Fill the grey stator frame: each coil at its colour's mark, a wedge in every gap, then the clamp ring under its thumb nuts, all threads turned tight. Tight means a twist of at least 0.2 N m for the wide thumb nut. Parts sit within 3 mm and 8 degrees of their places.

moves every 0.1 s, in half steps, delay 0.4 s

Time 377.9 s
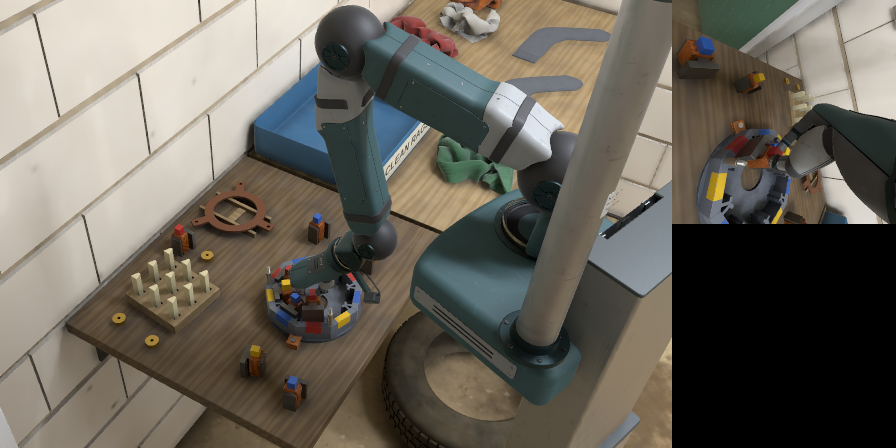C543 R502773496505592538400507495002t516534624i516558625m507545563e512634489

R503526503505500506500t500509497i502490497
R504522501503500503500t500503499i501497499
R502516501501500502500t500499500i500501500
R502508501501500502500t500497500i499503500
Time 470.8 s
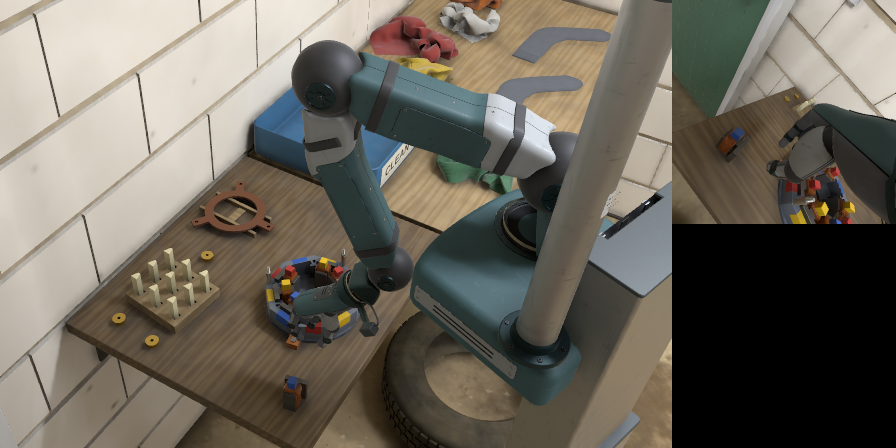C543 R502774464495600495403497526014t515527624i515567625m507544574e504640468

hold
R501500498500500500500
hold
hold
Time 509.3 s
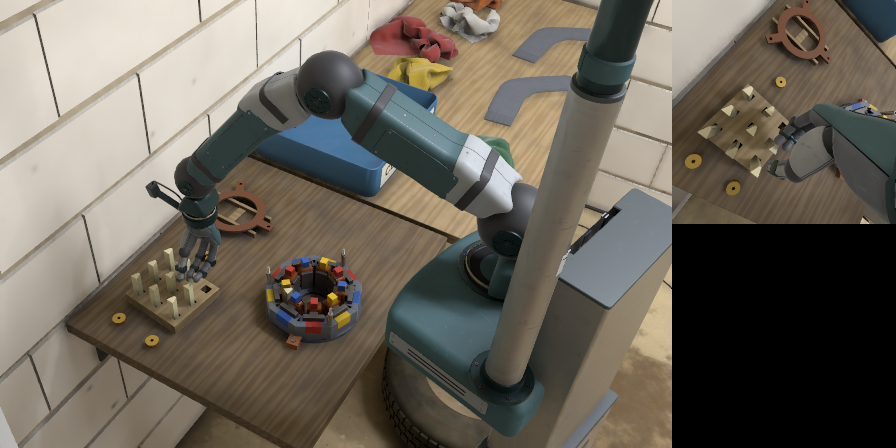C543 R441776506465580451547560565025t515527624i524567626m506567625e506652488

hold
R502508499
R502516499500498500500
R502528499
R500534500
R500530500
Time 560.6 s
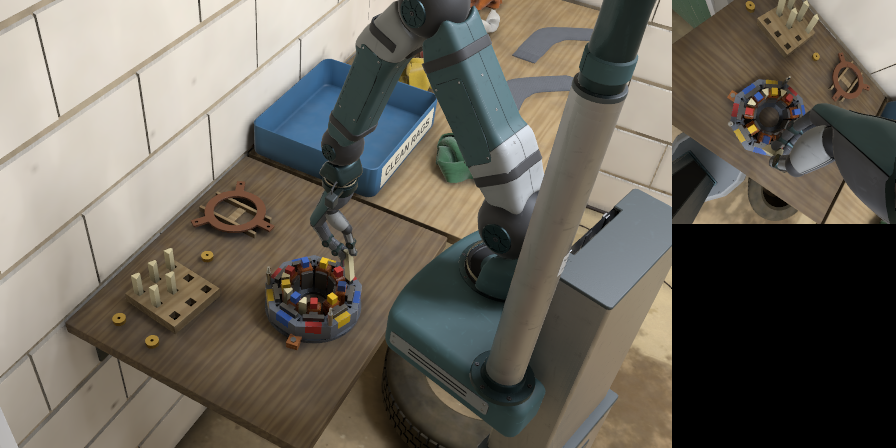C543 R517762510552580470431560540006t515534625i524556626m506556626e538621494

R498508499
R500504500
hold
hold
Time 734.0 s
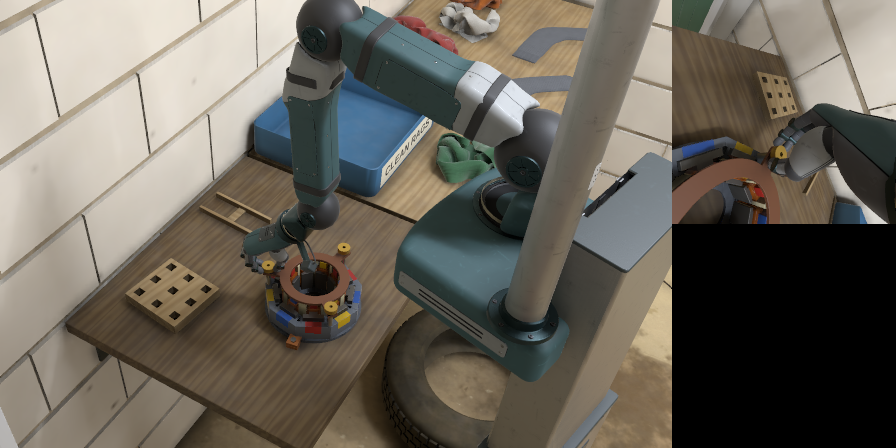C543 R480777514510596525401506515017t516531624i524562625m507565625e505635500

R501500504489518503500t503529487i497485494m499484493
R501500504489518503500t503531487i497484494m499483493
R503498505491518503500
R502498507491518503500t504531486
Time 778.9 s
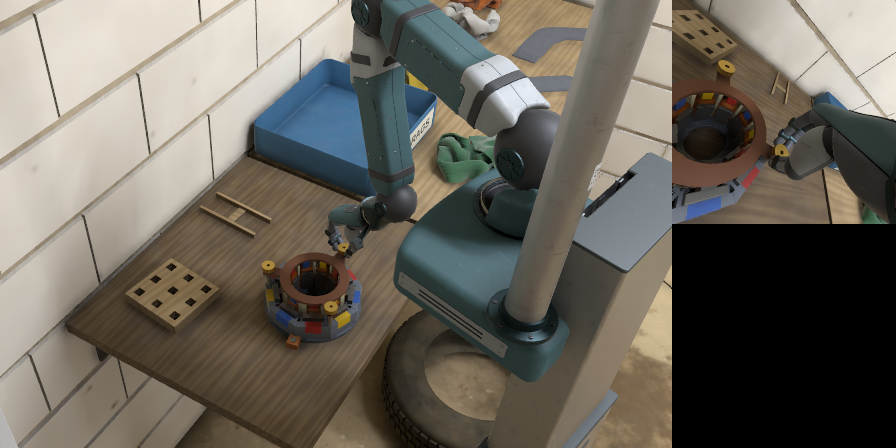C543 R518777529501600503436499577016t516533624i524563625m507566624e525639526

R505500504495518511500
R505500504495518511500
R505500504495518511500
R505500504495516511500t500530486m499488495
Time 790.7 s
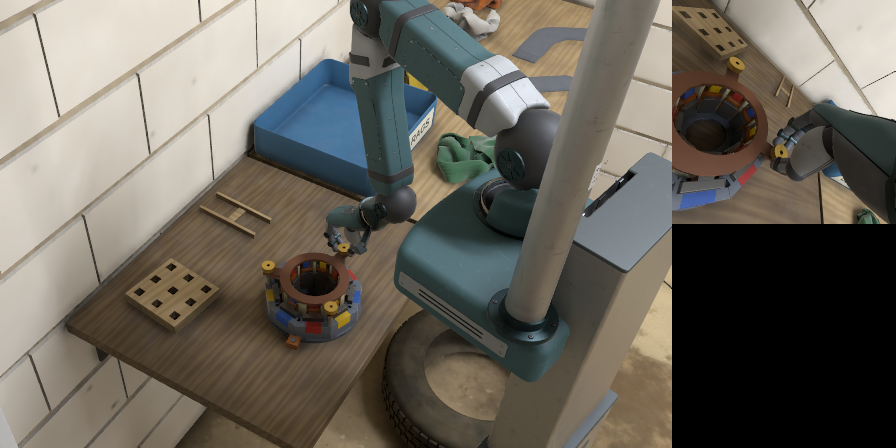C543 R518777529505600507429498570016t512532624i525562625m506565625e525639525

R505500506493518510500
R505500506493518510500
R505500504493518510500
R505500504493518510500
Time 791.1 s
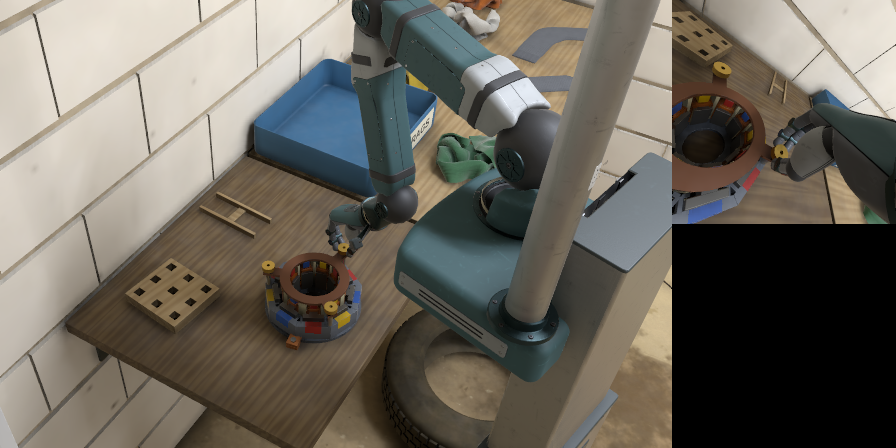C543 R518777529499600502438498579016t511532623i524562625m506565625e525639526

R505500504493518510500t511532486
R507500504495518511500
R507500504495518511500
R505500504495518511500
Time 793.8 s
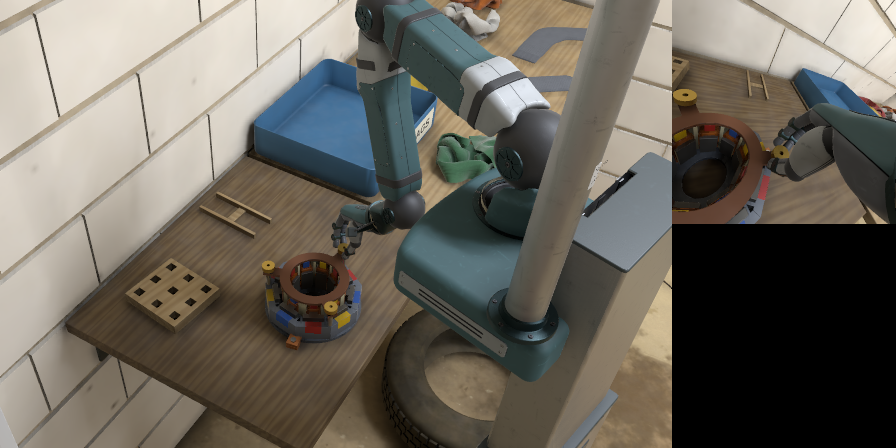C543 R517777530478597494466498594021t515529624i524563625m506568625e527642528

R505500504500502500500t500501500
R507500504498504499500
hold
R500500500501496496500
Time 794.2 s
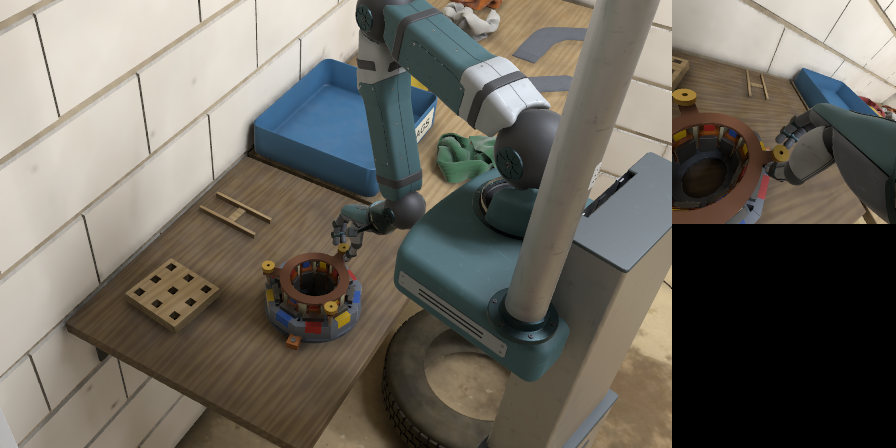C543 R518777530477597494466498594032t515524624i523570625m506571625e527642528

R496500499505486491500
R494498498510472482500
R492498498516454469500
R493500496523440465500
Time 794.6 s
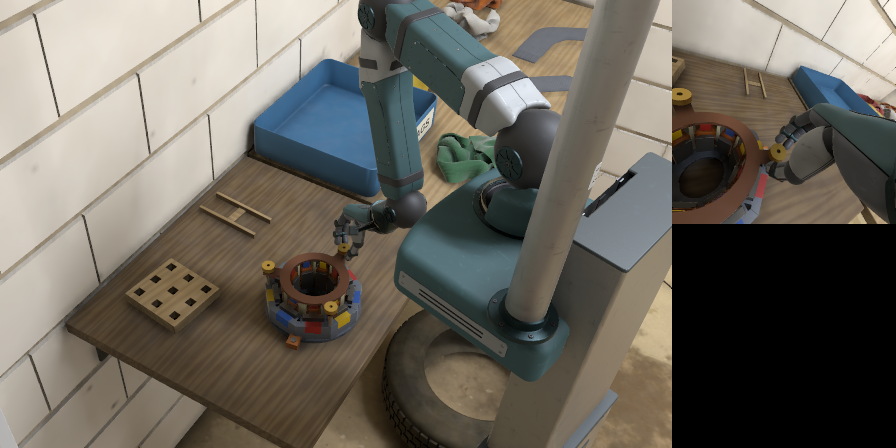C543 R519777530478597494468499595030t515524624i524570625m507570625e528642528

R494500492527436464500
R494500492526444470500
R495500494520460481500
R497500497513478491500t500504500i500496500m500496500
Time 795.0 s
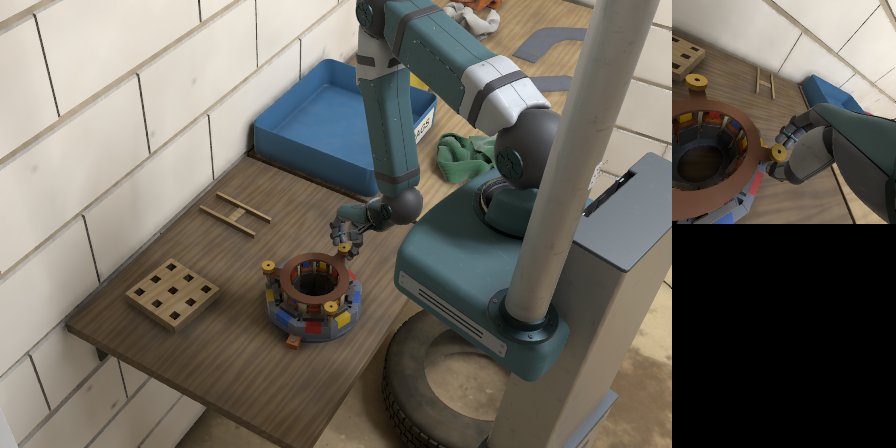C543 R518777530491600497449498586030t515524624i524570625m507570625e527640527

R499500498506490495500
Rt500504500i500496500
Rt500503500i500496500
R500500500502498501500t500503500i500496500m500501500
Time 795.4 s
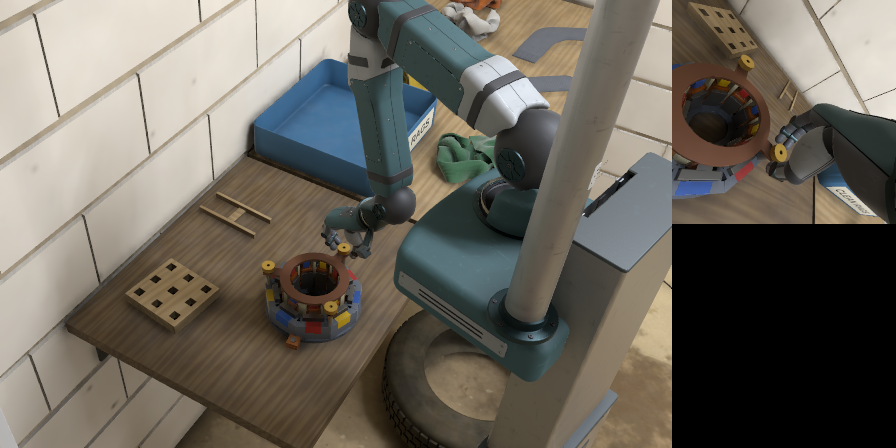C543 R518777530510598516420498560030t515524624i524570625m507570625e524639524

Rt500503500i500496500
Rt500504499i499498500m500498500
Rt501515495i498493498m499492498
Rt502525490i498488495m499487495
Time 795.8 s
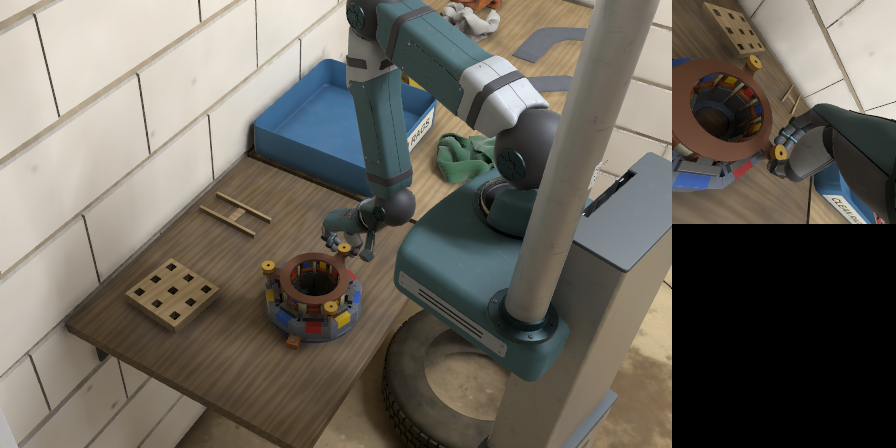C543 R518777529511598519417499556022t516529624i524565625m507567625e523639524

R500500500498502501500t502527489i498486495m499487495
R501500502495508503500t502524491
R501498502493512504500t501521493i498489497m500489496
R501498504492514506500t502523491i498488496m500488495
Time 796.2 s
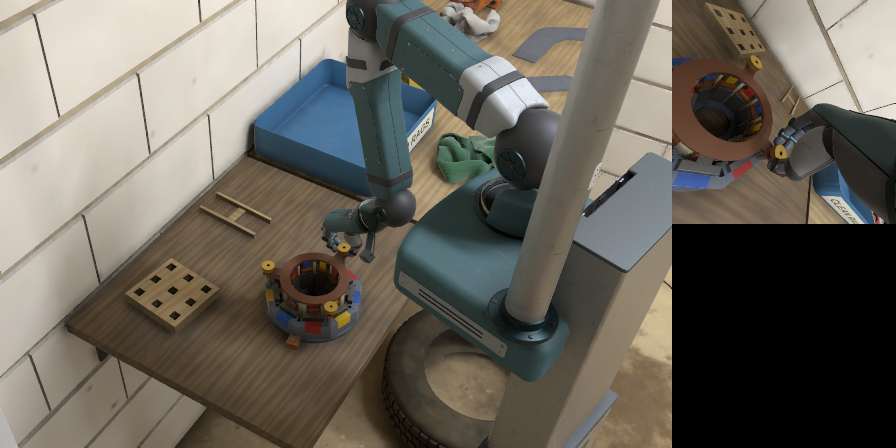C543 R518777529511597520417498555019t516531624i524564626m507566625e523640524

R503500505491516508500t503526490i498487496m499486495
R503500505491518508500t504530487i497486495m499485494
R503500505491518508500t504531486i497485494m499484493
R503500505491518508500
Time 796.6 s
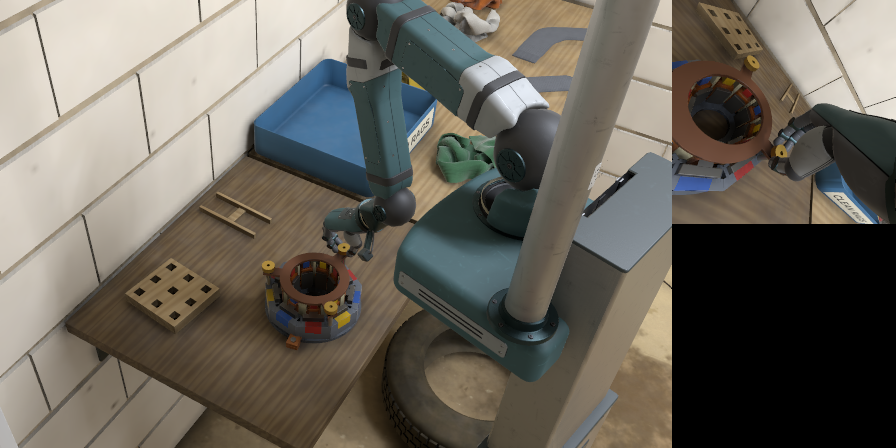C543 R518777529510598516419498559017t515532624i524562625m506565625e523639524

R505500506491518508500
R505500506491518508500
R505500506491518510500
R505500506493520510500
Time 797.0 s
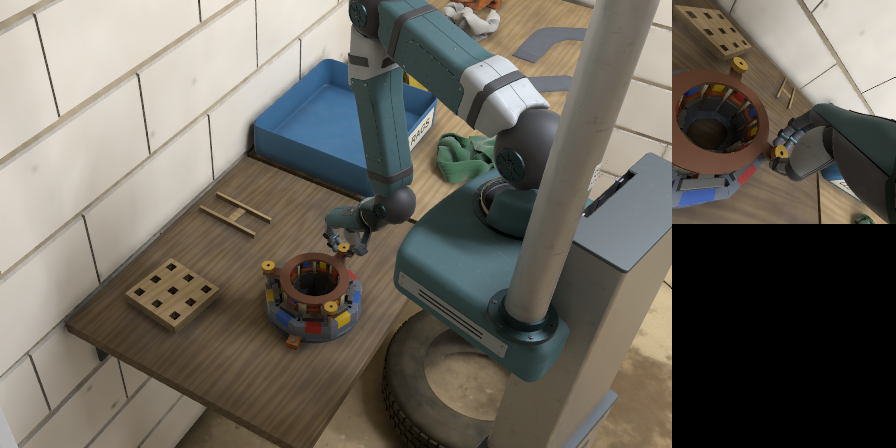C543 R517777529506599509427498568016t514532624i524561625m506565625e524639525

R505498506493520510500t508531486
R505498504493518510500
R505500504493518510500
R505500504493518510500
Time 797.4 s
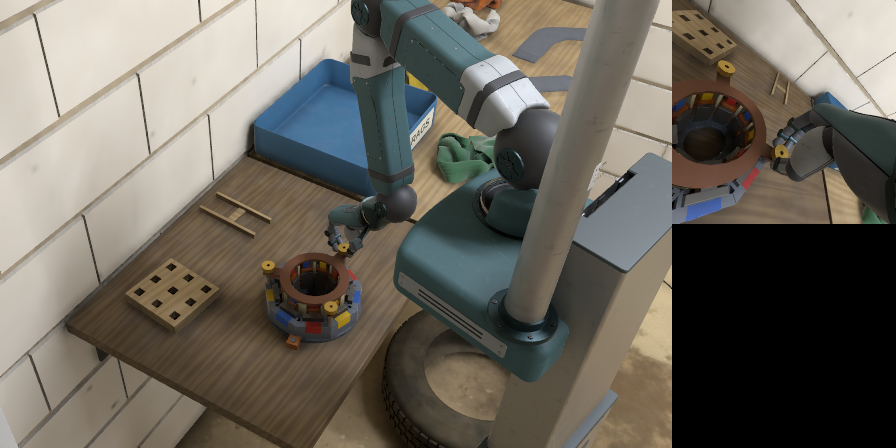C543 R518777529501600503436499577016t512532623i525561625m507565624e525639525

R505500504495518511500t510531486
R507500504495518511500
R507500504495518511500t512531486
R507500504495518511500
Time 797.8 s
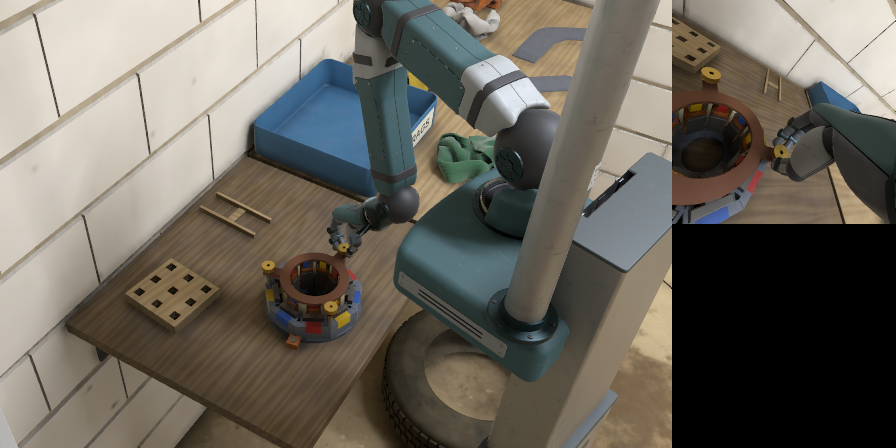C543 R518777530493600498446498584016t511533623i525561625m507565624e526639526

R507500504495518511500
R505500504495516509500
R505500504498512508500t514531486i496484494
hold
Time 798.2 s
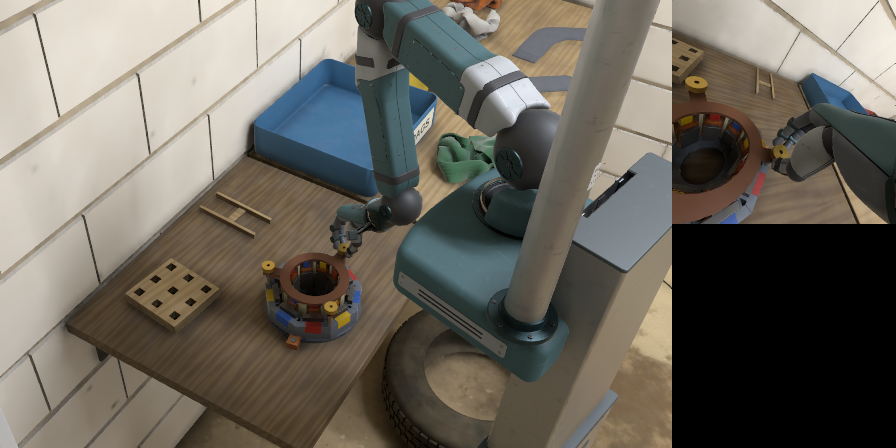C543 R518777530486599495457498590015t511533623i525561625m507565624e527641527

R505500504499504502500
hold
hold
R500500500500500500500
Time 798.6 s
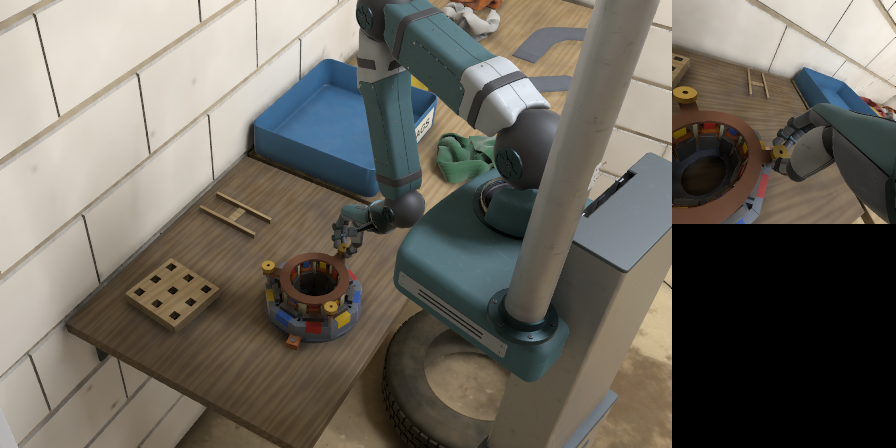C543 R518777530478597494466499594016t511533623i525561625m507565624e527642528

Rt514531485i495483493
hold
hold
Rt509520493i497489496m499490496
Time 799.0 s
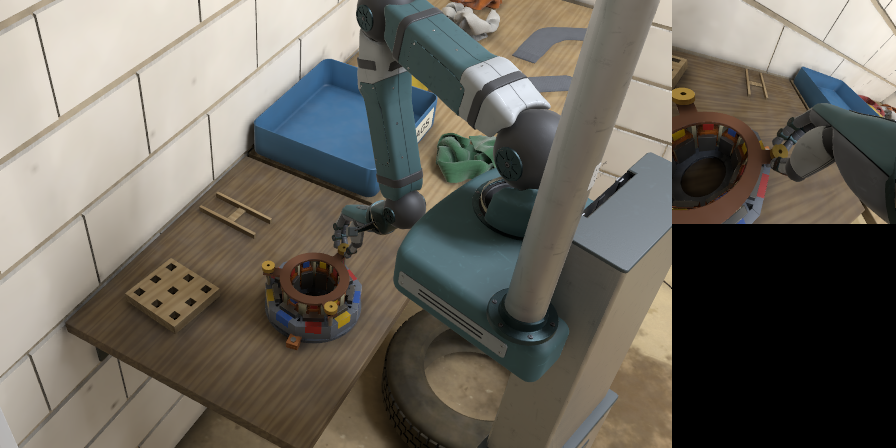C543 R518777530478597494467498594016t512533623i526562625m507565624e528642528

Rt502503499i500498499m500498499
Rt500498500i501502500m500502500
Rt500496500i501504500m500503500
Rt501493500i500506500m500505500
Rt503493501i499506500m500506501
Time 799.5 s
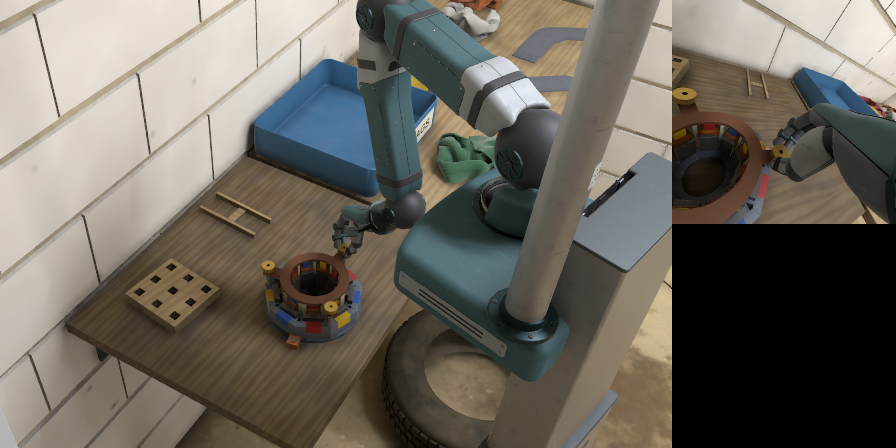C543 R518777530478597494466498594016t512532623i525562625m507565624e527642528

Rt503496501i499504500m500502501
Ri499501500m500498501
R502500501m500497500
R503500503500502500500
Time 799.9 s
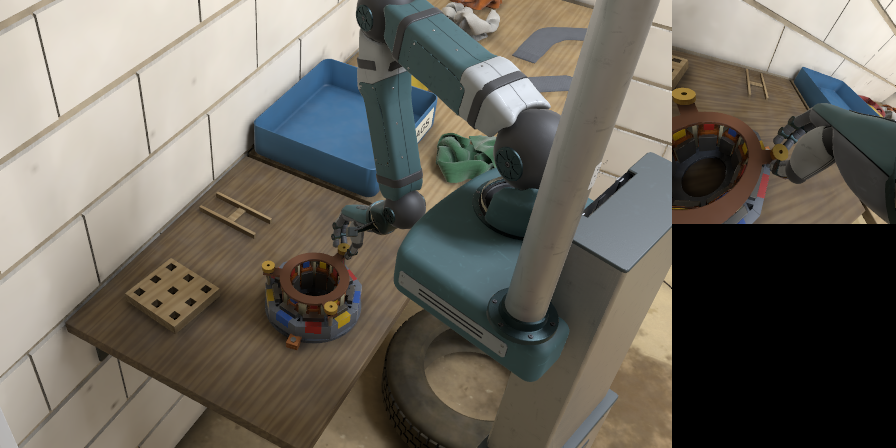C543 R518777530478597494467498594024t512528623i526566625m507569624e527642528

hold
hold
R500498500501498498500
R498498499504488493500
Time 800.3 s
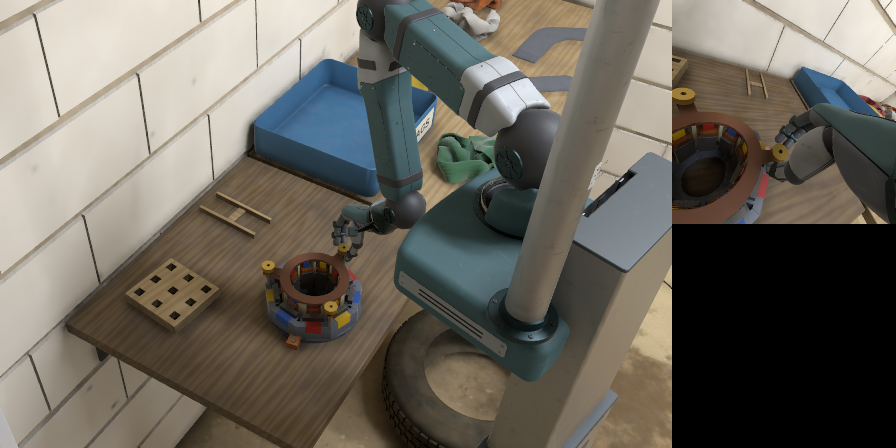C543 R518777530478597494467498594031t515524624i524570625m507570626e528642528

R496500499507474483500
R494500498515456471500
R493498496521444465500
R492500493527438464500
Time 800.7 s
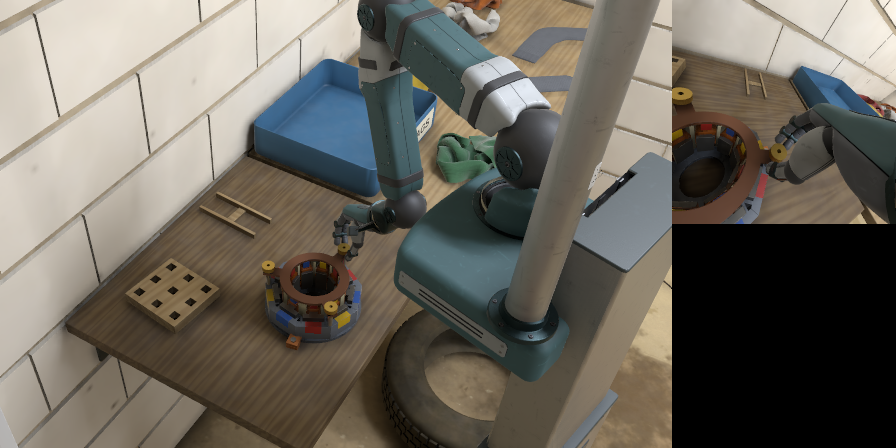C543 R518777530478597494467499594030t515524624i524569625m507570625e528642528

R492500491528442471500
R495500494521458479500
R497500495514474488500t500505500i499495500m500495500
R499500498508488494500
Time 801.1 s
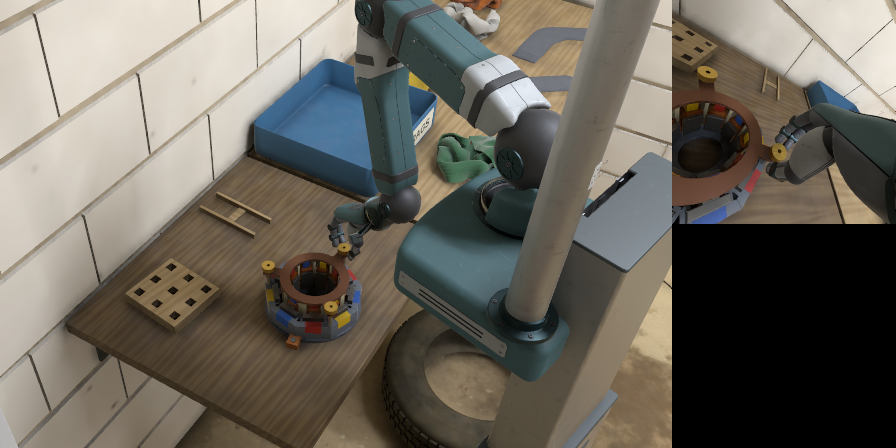C543 R518777530497600501441498581030t515524624i524569625m507570625e526639526

R501500498502496499500i500495500m500495500
Rt500504500i500495500m500500499
R501500498501498498500t500504500i501500500
Rt500503499i500498499m500497499
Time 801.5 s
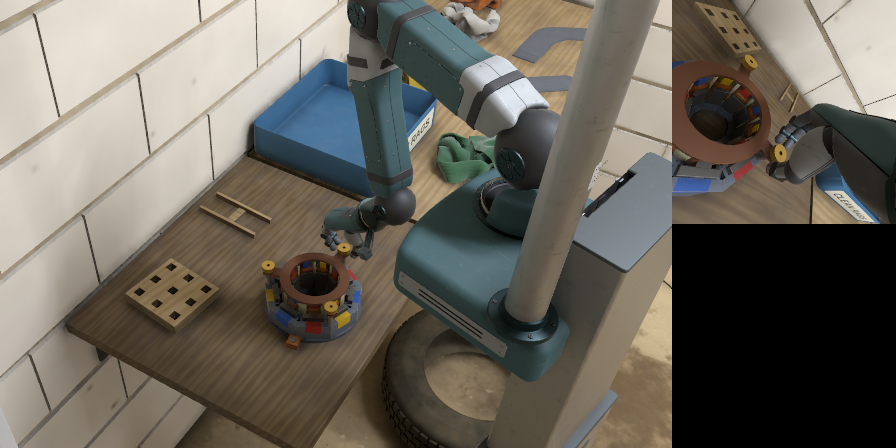C543 R518777530511598518418498558029t515525624i524568625m507569625e523639524

R500500500t502514495i498492497m499490497
Rt503524491i497486496m499485495
Rt503528488i497485495m499484493
R500500500499502502500t503529488i498485495
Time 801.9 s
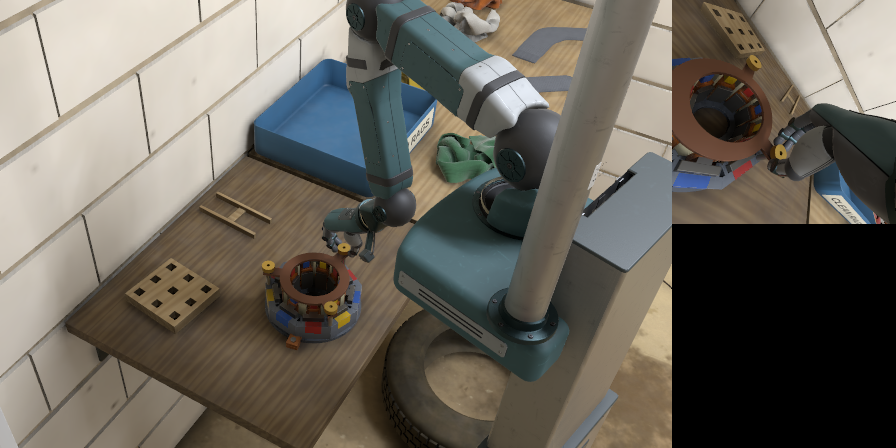C543 R518777529511597520417498555021t515529625i524564626m507567625e523640524

R502500501497506503500
R501498502494512505500t503527489i498487495
R501498502492514506500t502521492i498490496m500488495
R503500503489516507500t502524491i498489496m500486495
R503500503489518507500t503527489i498487496m499485494
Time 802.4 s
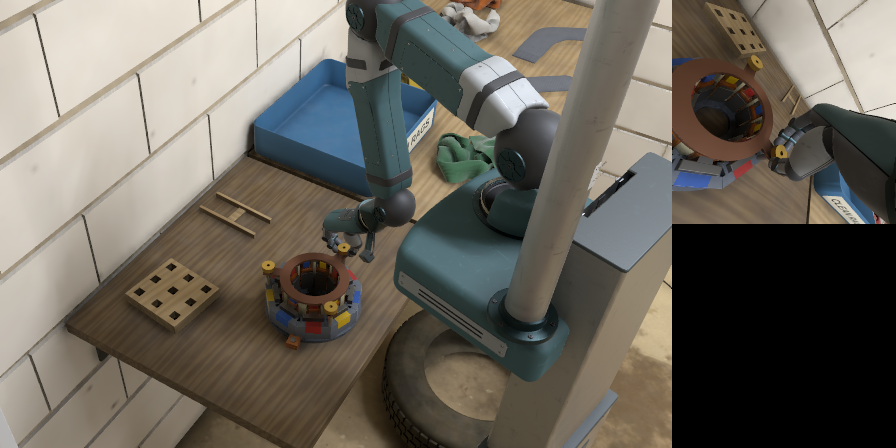C543 R518777529511597519417498555017t515532624i523562625m506565625e523640524

R503498503491518508500t503530487i497486495m499483493
R503500503491516508500
R505500506491518508500
R505500506491518508500
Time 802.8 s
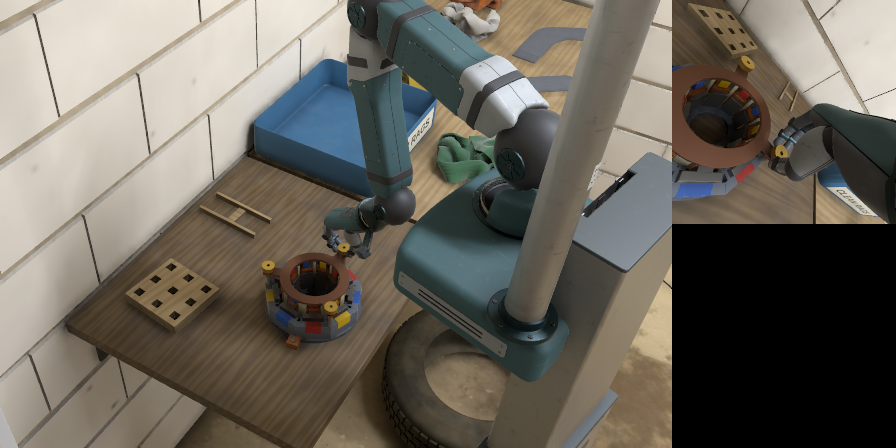C543 R518777529509599513423498563017t515532624i524562625m507565625e524639524

R505500504493518510500
R507500504493518510500
R507500506493518510500t507530487m499482492
R507500506493518510500
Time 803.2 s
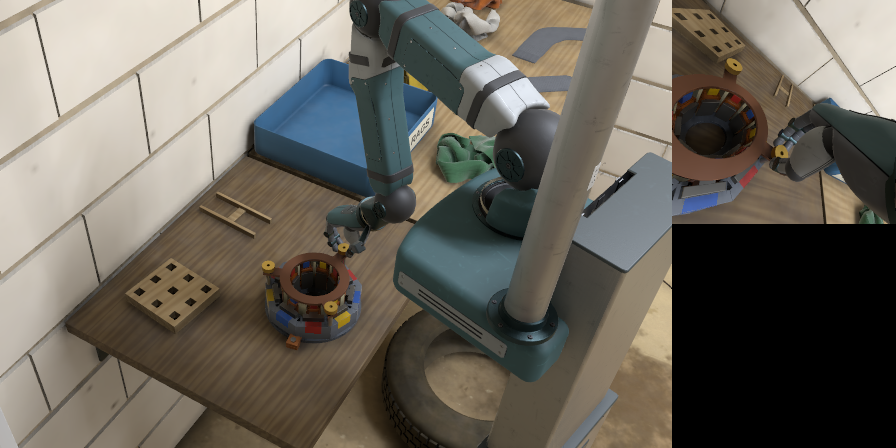C543 R517777529504600506431499572016t514532624i524561625m507565625e525639525

R508500507493520510500
R509500505493520510500
R509500505493518510500t509531486
R509500505493518510500
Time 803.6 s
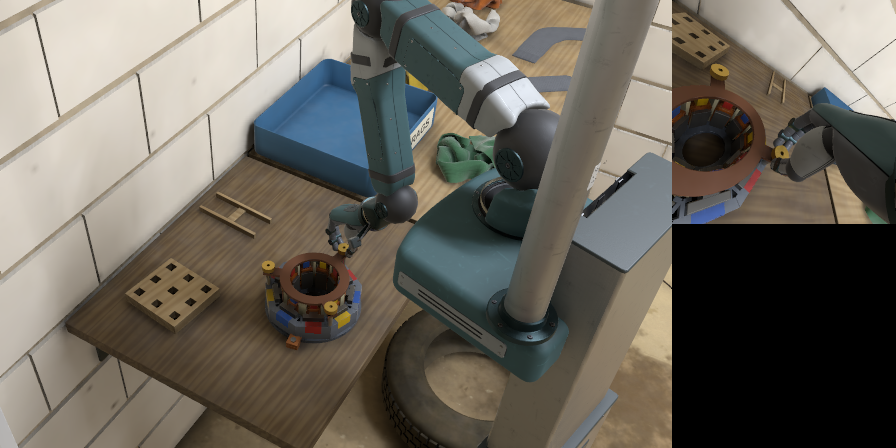C543 R517777529497600501440498580016t512532623i524561625m507565625e525639526

R507500504495518511500
R506500502495518511500t510531486i497485494
R506500502495518511500
R507500504495516509500
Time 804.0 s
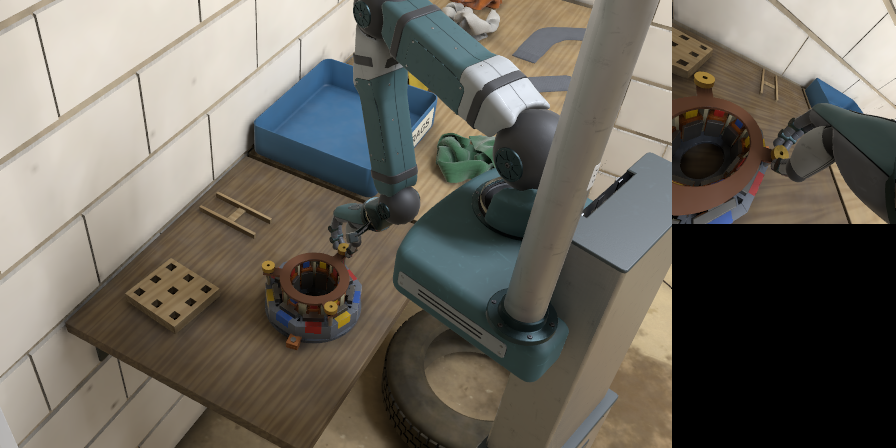C543 R518777530490599497451498587016t511532623i524561625m508565625e527640527

R506500502498512508500
R506500502498508506500t512530486
hold
hold
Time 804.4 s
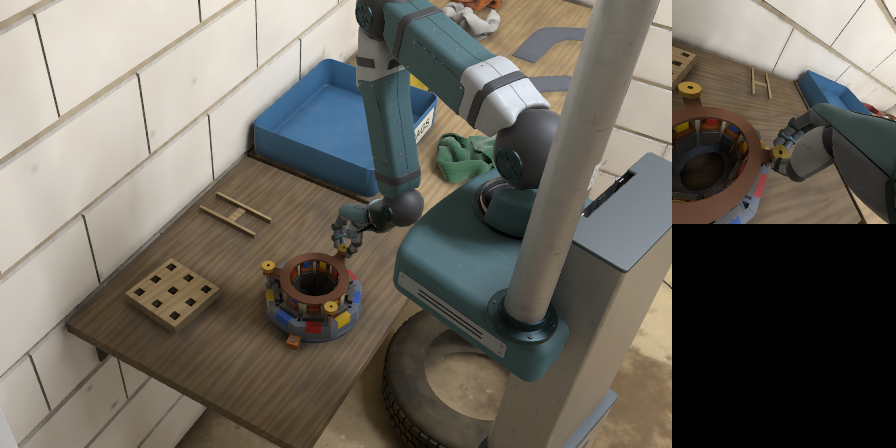C543 R518777530482598494462498593016t511532623i524562625m507565625e527641528

R502472494501498498500t512526489i498487495m498485494
R500448479501490496500t505511497i499494498m499493498
R492444437505472491500t498498500i500502500m500499499
R482462394508452486500t494479505i501513503m501512502
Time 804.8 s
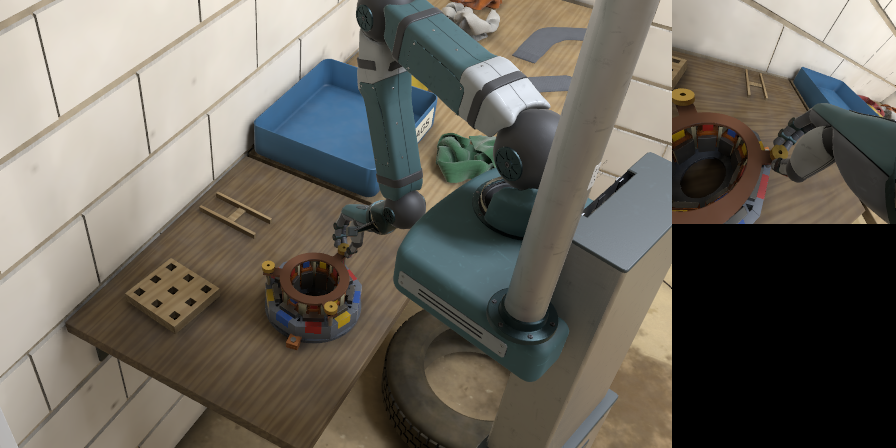C543 R518777530478597494467498594016t511532623i524562625m507565625e527642528

R473486369512434481500t497479504i501515502m501514502
R470506364512426481500t501487502m500509501
R475528375511430485500t502493501
R481544398510442488500t502497500
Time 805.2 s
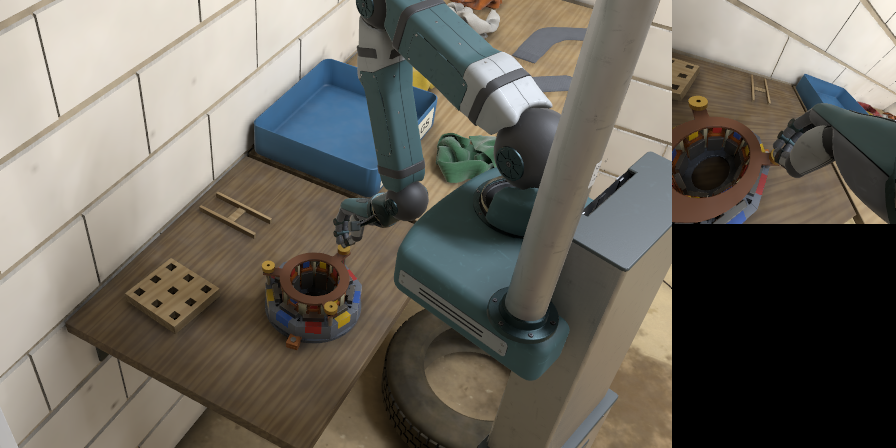C543 R518769524481598494458498591000t516543620i523557623m506558623e525635524

R487538438506466493500
R494524473501486498500
R498512491
R499508498
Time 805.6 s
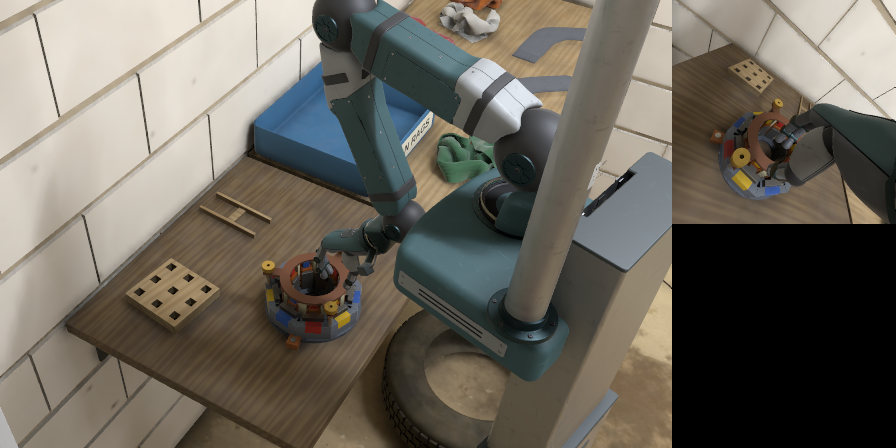C543 R513769498497600498420499560034t513523624i524572625m507572625e508637507

R498504499
hold
hold
hold
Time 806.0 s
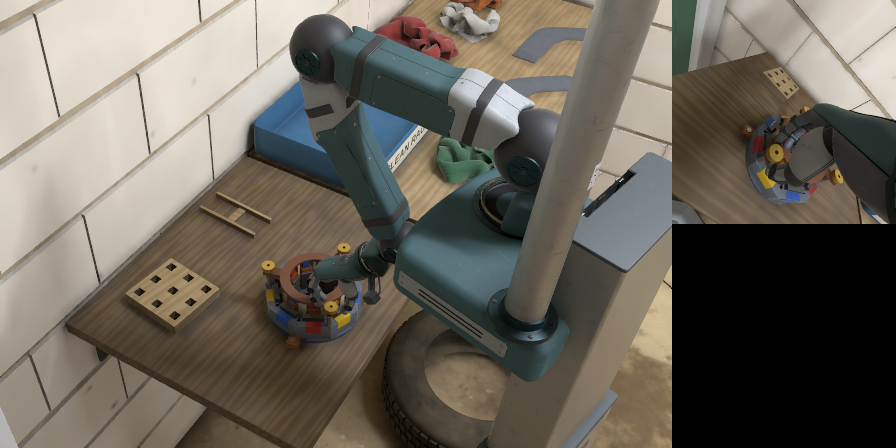C543 R512775490500600500412500547036t515521624i524572625m507572625e502644500

hold
R501500498507488498500t501503500i499499500m499498500
R499502496514476494500t502514498i499493499m499493498
R500502494528458492500t501506499i500497499m500497499
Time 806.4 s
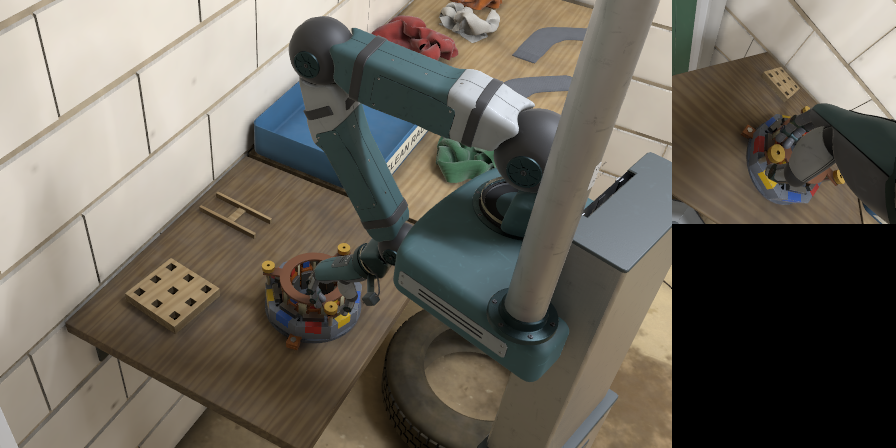C543 R512776490500600500412500547036t515521624i524572625m507572625e502645500

R501504490538444493500t501516496i499491498m500492497
R502504488542440494500t499494501i500502501m500502501
R501506490540446498500i500503501
R502504492534460500500t499498501i500502501m500501501
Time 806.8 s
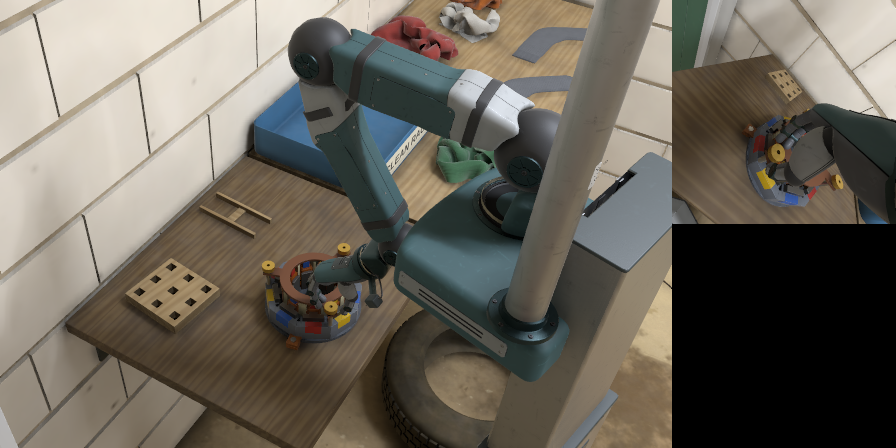C543 R512776490502600505408500540030t515525624i523570625m506570625e502645499

R502502494522474503500t501508499i500496499m500496499
R501502496512488502500t502521495i499490498m500490497
Rt500502501i501496501m500496501
R500500500502498501500t500497501i501503501m500501501
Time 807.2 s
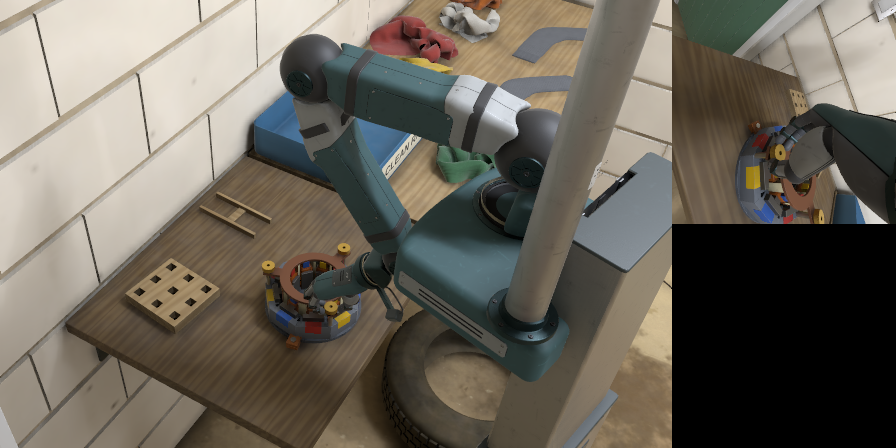C543 R512777489499594533400499500026t515527623i523568625m506568625e499651494

Rt501510497i500497499m500495498
Rt502524491i498490496m500489495
R500500500500500500500t502524491
Rt501518494i499493498
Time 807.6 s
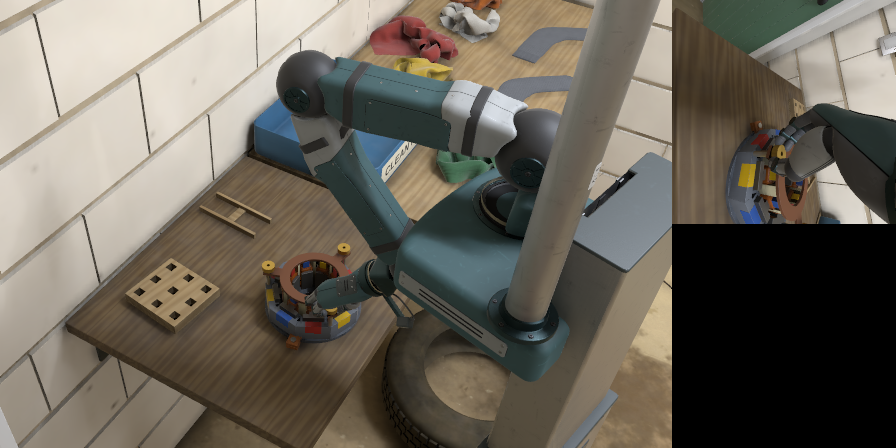C543 R512777489493590543401498488019t516531624i523564625m506567625e498655492

Rt501521493i499491498m499488496
hold
R499500502496504499500i499492498
R499500502490510499500
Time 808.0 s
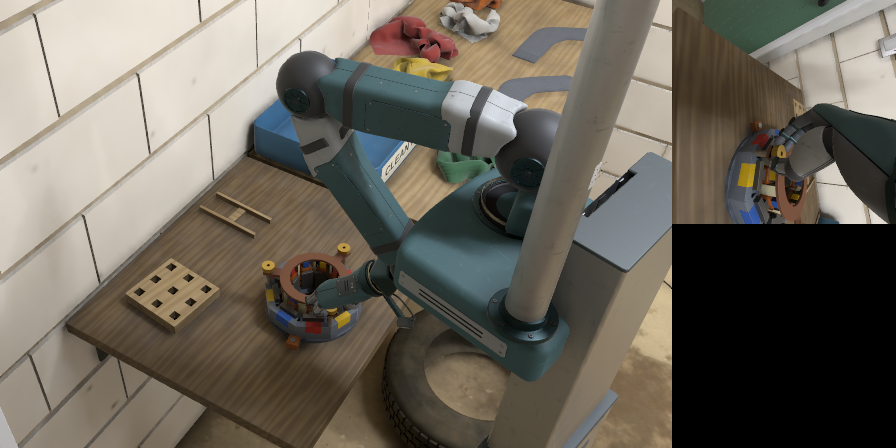C543 R512777489493590543401498487018t516532623i523563624m507566625e498655492

R497500503488514498500t501523491i498491497m500488495
R497500503485516500500t502526489i498490496m500486494
R499498504485518500500t502529487i498488495m500484493
R498498506485518500500t502530487i498488496
R498500506485518500500
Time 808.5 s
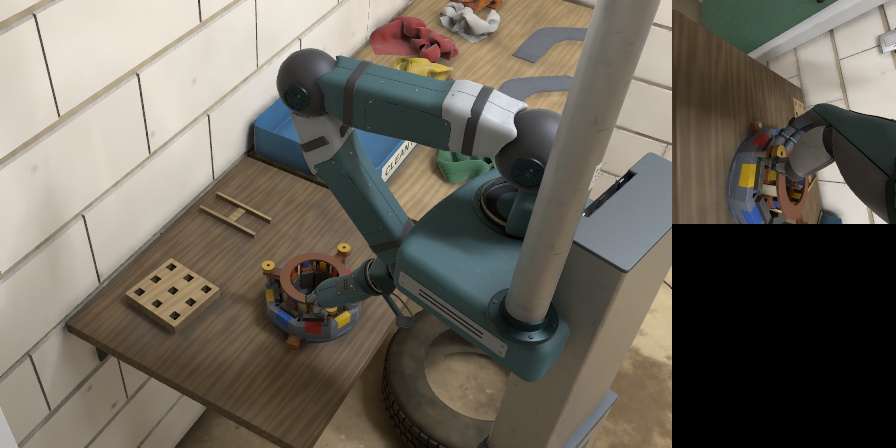C543 R512777489494591541400498490017t516532624i524563625m506566625e498654493

R498500506485520502500
R498500506485520502500
R500500508485520502500
R500500508486522504500
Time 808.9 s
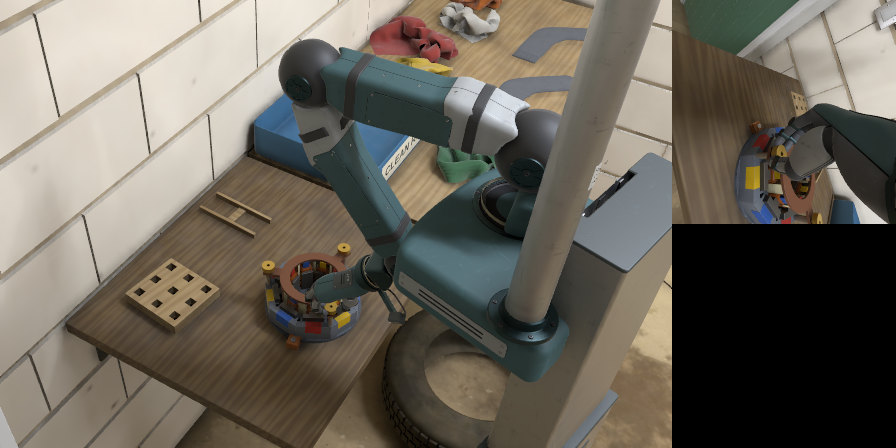C543 R512777489499595531400499502016t516533623i524562624m507566625e499650494

R500498508486522504500
R500498508484522504500t506530486i498490496m498483492
R502500509484524504500
R501500511486524506500
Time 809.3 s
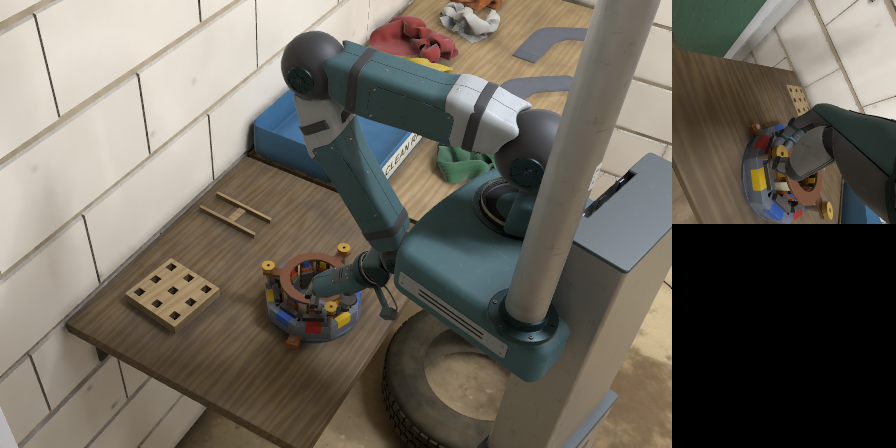C543 R512777489502598521401499516016t514533624i524561624m507566625e500648495

R501498511488524507500
R501498511488522507500
R502500509490518505500
R502498509493514504500
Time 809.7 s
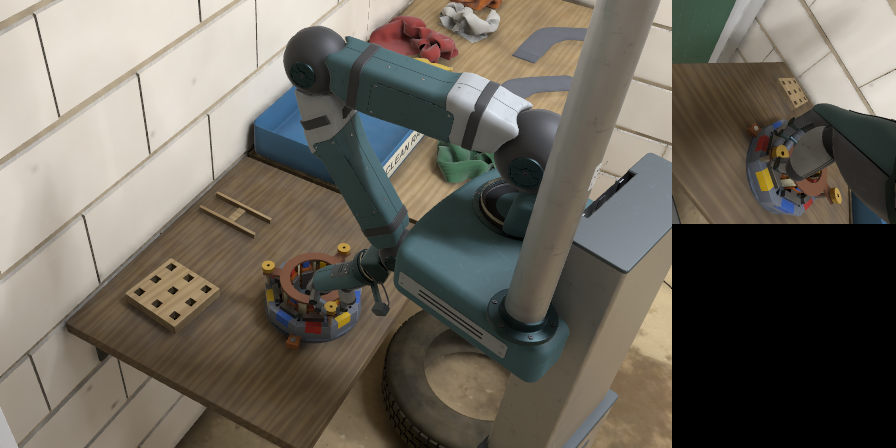C543 R512777489502599510405499531015t513533623i524561624m506567625e501647497

Rt509529487
hold
hold
R501500502500500500500t510530486
